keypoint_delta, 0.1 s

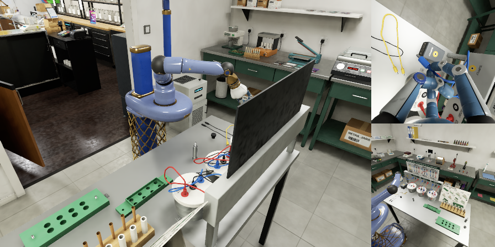R 344 562 1129, 55 83 9, 64 -35 -68, 14, tips 0 28 100, 8 -2 142, -8 -1 142. Base. Camera 794, 1 51 86, 100 -2 0

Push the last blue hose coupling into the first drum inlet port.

R487491477529488461522478476i487498493m513498493 B500500500
